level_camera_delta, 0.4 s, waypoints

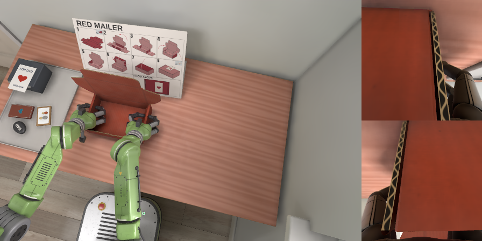R -137 947 297, 14 71 69, -98 -1 22, 20, tips 19 -16 128, 18 20 126, -18 12 126, -18 -16 129. L -355 962 342, 14 74 66, -98 0 20, 7, tips 19 13 129, 18 -10 125, -18 -9 126, -18 13 131. Base. Camera 981, 1 96 29, 100 -1 0

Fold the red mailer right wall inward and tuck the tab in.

R502524498498500495489t500501499i500496500m500497499r500509495 L501503500503500499493t500496498i500501499m500514489r499487492 B500500500
